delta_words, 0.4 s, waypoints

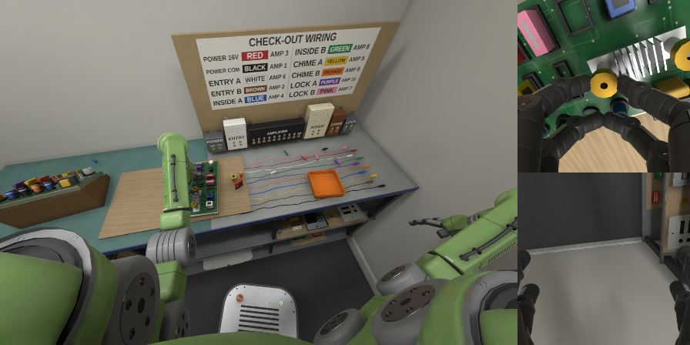R 565 582 162, 0 100 0, -12 0 99, 126, tips 18 -74 147, 18 74 147, -18 74 147, -18 -74 147. L -294 629 411, -8 100 2, -23 0 -97, 18, tips 19 17 146, 18 -17 147, -18 -6 142, -18 6 142. Base. Camera 708, 0 79 62, 100 0 0

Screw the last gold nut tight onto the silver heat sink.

R right 0 tipaway 0m500500500 L right 10 away 12 cw 54 close 15t500485494i500521491m500507496r500493496 B500499500
